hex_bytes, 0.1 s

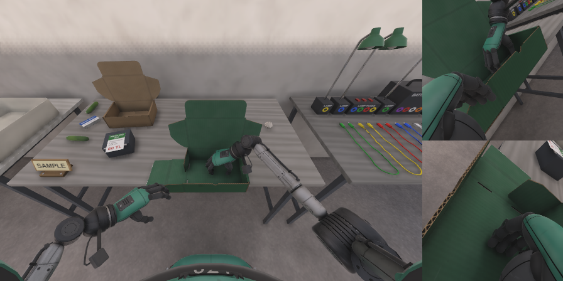R 38 580 361, 0 100 1, -100 -1 9, 53, tips 15 12 124, 21 80 125, 4 81 125, -12 81 121, -27 83 110. L -179 522 187, 39 90 19, -58 39 -72, 75, tips 15 -3 125, 21 -90 126, 4 -95 126, -12 -100 121, -28 -101 104. Base. Head 0 43. Camera 1377, 0 72 69, 100 0 0

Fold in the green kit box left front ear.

80080080080080080099F80080080080080080080080080080080080080080080079B8558A989C8317873CB80080080080080080080080080080081280080081280F800800800800800
